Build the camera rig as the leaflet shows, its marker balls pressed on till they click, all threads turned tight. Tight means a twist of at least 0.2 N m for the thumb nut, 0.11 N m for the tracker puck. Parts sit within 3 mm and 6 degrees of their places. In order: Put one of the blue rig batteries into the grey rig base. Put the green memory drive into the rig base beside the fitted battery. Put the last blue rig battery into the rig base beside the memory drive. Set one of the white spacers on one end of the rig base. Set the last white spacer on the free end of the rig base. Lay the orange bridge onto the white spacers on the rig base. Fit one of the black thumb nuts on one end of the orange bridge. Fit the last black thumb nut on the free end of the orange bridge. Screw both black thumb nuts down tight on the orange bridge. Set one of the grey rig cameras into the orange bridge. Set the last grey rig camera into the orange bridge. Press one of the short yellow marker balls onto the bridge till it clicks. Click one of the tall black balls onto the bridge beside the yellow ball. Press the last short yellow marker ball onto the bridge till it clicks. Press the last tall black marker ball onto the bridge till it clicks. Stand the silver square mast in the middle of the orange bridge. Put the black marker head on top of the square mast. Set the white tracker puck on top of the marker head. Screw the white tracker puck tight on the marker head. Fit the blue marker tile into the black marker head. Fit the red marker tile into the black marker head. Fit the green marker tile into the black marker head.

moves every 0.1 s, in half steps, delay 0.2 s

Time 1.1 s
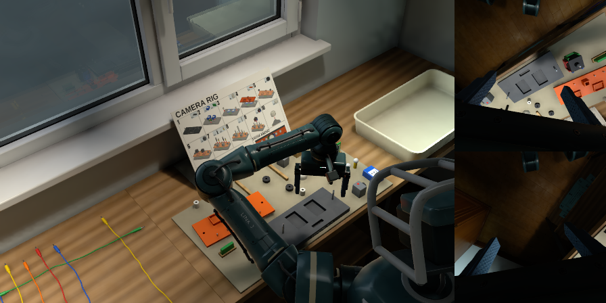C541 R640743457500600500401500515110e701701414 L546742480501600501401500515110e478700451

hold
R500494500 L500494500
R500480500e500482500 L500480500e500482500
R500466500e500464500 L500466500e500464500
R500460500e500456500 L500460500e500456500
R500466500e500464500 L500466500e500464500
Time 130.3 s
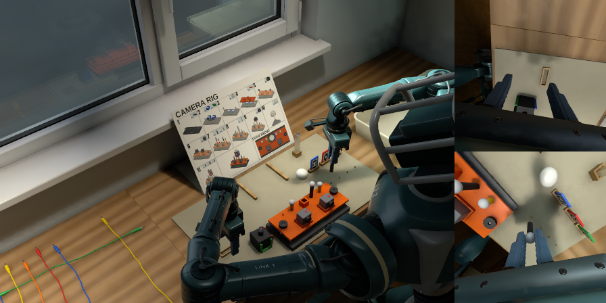C541 R567763539499600501479499598016e641706550 L481773463499600501448499585060e472710389

R442458445500480500500
R427482430500478500500
R415496417500476500500
R406502411500474500500
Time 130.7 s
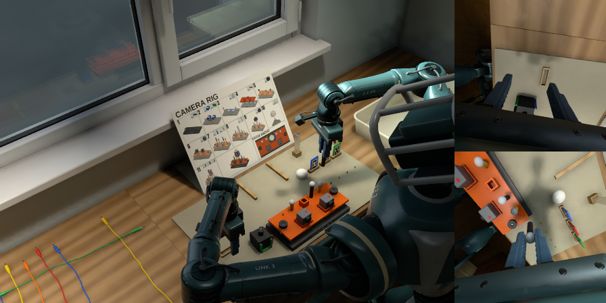C541 R554753527500600501464499593016e627701548 L481773463499600501448499585060e472710389

R405502409500474502500
R408508410500476502500
R417518419500478502500e407502448
R435542438500482502500
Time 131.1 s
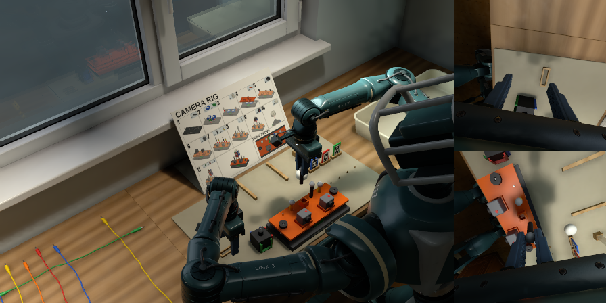C541 R534753508500600501447500585016e602701539 L481773463499600501448499585060e472710389

R458560459500488500500
R479562481
R495550497
R500528500
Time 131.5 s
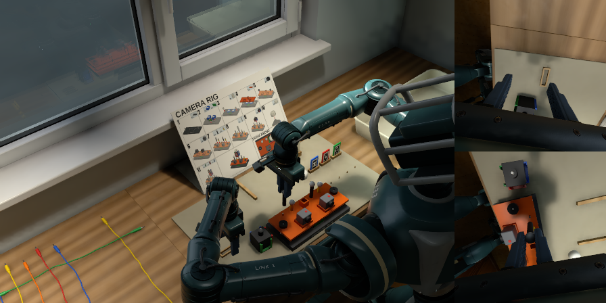C541 R524764498501600501439500579016e591705532 L481773463499600501448499585060e472710389

hold
hold
hold
R502502502
R502508502
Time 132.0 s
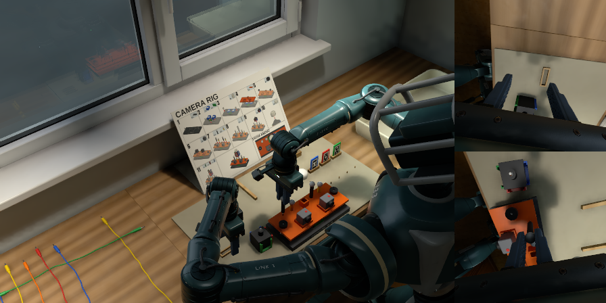C541 R524768498500600501439500579016e590707533 L481773463499600501448499585060e472710389

R502510500
R500510500
R500510500500500502500
R500512500
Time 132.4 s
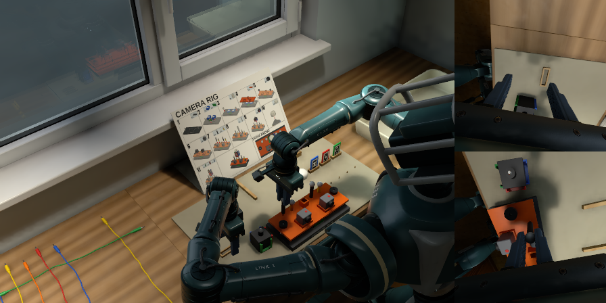C541 R524770498500600500439500580016e591708533 L481773463499600501448499585060e472710389

R500512500
R500512500
R500508500
hold
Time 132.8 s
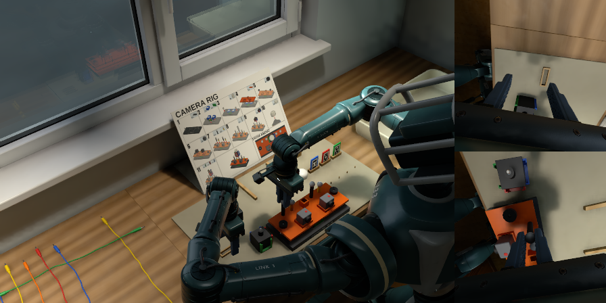C541 R524772498499600500439499580016e591709533 L481773463499600501448499585060e472710389

hold
R500512500
R500520500
R500524500
R500530500
R502530500500500498500
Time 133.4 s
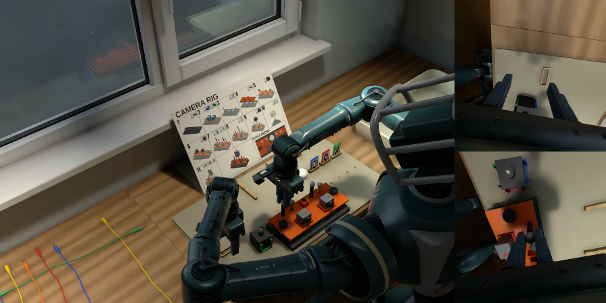C541 R524772498499600500439499580016e591710533 L482773463499600501448499585060e472710389

R502526502
R502514502
R502502502
R502498500
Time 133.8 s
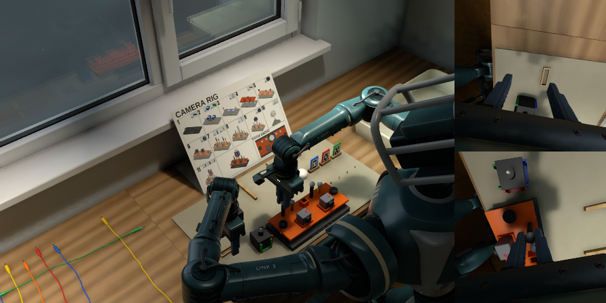C541 R524772498499600500439499580016e591710533 L481773463499600501448499585060e472710389

hold
hold
hold
R500498500500500498514
hold
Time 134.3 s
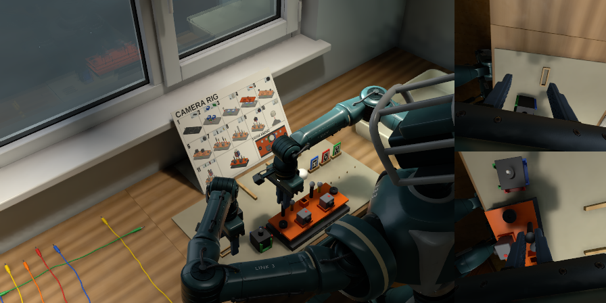C541 R524772498499600501439499580016e591709533 L481773463499600501448499585060e472710389

hold
R500500500
R500498500
R500482500
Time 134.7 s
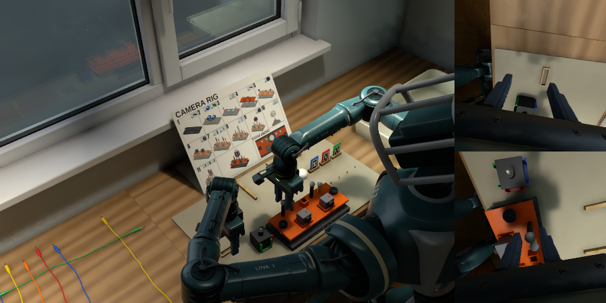C541 R524772498500600501439499580030e590709533 L481773463499600501448499585060e472710389

R500464502
R502450511
R505446524
R514460560
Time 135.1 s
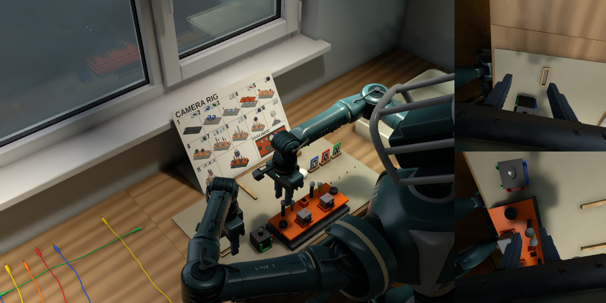C541 R525765499500600501439499580030e591706533 L481773463499600501448499585060e472710389

R523480595
R531498617
R532506623
R532508623500500500500
